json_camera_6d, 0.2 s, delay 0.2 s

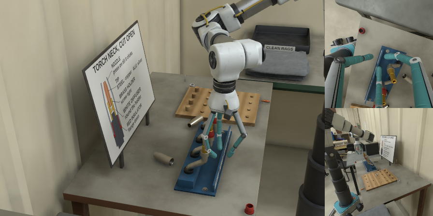R 170 126 1242, 3 87 48, -87 -21 44, 34, tips 0 -24 200, 20 11 200, -20 12 200. Base. Camera 869, -2 -88 -48
{"arm": {"position": [0.170, 0.126, 1.242], "rotation": [-0.483, 0.436, -0.759, -0.875, -0.212, 0.436], "gripper": 0.034, "thumb": [0.000, -0.024, 0.200], "index": [0.020, 0.011, 0.200], "middle": [-0.020, 0.012, 0.200]}, "base": [0.000, 0.000, 0.000]}

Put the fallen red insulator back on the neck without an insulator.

{"arm": {"position": [0.226, 0.215, 1.228], "rotation": [0.412, 0.430, -0.803, -0.911, 0.218, -0.351], "gripper": 0.034, "thumb": [0.000, -0.024, 0.200], "index": [0.020, 0.011, 0.200], "middle": [-0.020, 0.012, 0.200]}, "base": [0.000, 0.000, 0.000]}
